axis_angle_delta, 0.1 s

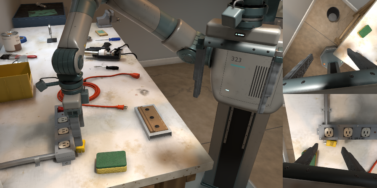R 553 -458 977, -1 0 -100, -81 -59 1, 87. L 523 -23 1223, 0 0 -100, 0 -100 0, 128. Camera 1028 24 1510, -76 -40 -51, -47 88 1

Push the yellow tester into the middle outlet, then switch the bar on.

right position: 0.1 0.0 -0.9; rotation: -0.02 -0.33 -0.94 1.6
left position: 0.0 0.0 0.0; rotation: -0.82 -0.58 0.02 0.1
